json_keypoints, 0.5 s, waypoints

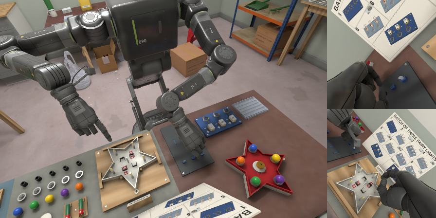R 400 -331 952, 0 0 -100, 94 34 0, 0, tips 33 78 94, 29 110 121, 5 40 64, -10 38 59, -22 37 54. L 554 -21 827, 12 28 -95, -99 -8 -15, 2, tips 18 -34 106, 18 -60 108, 7 -43 74, -10 -40 66, -22 -39 60. Base. Camera 817 -205 1420, -65 20 -74, 37 93 -8
{"right": {"points": [399.8, -331.6, 1071.6, 390.8, -334.6, 951.5, 409.5, -327.8, 951.6], "thumb": [33.1, 78.0, 94.0], "index": [28.6, 109.9, 121.0], "middle": [5.2, 40.0, 64.1], "ring": [-10.1, 37.9, 58.7], "little": [-22.1, 37.1, 54.2]}, "left": {"points": [539.5, -54.6, 941.1, 542.9, -21.4, 825.4, 564.6, -19.7, 828.6], "thumb": [17.7, -34.4, 106.2], "index": [18.2, -59.7, 107.6], "middle": [6.6, -43.3, 73.9], "ring": [-9.8, -40.1, 66.1], "little": [-21.5, -38.6, 59.5]}, "base": [0.0, 0.0, 0.000]}

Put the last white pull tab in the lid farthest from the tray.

{"right": {"points": [399.6, -331.1, 1071.2, 390.5, -334.1, 951.2, 409.3, -327.2, 951.3], "thumb": [33.3, 77.7, 94.2], "index": [28.5, 109.9, 121.0], "middle": [5.2, 39.4, 64.5], "ring": [-10.1, 38.1, 58.7], "little": [-21.8, 37.1, 54.1]}, "left": {"points": [551.4, -87.5, 927.7, 555.2, -54.9, 811.7, 577.1, -53.2, 815.1], "thumb": [17.8, -34.4, 106.2], "index": [17.8, -59.8, 107.6], "middle": [6.6, -43.5, 73.5], "ring": [-9.9, -40.2, 66.1], "little": [-21.3, -38.6, 59.6]}, "base": [-0.1, 0.0, 0.000]}
